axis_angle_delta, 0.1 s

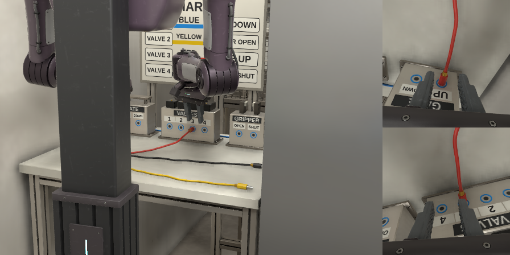R 523 -53 102, 35 -2 -94, 24 97 7, 34. L 544 234 102, 31 1 -95, -5 100 0, 34. Base. Camera -1107 -499 478, 94 26 -24, 27 -96 1

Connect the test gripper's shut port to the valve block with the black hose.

right position: -1.4 -2.5 0.1; rotation: 0.37 -0.23 -0.90 8.9
left position: -2.0 0.0 0.0; rotation: -0.06 -0.02 1.00 9.1
base: 0.0 0.0 0.0
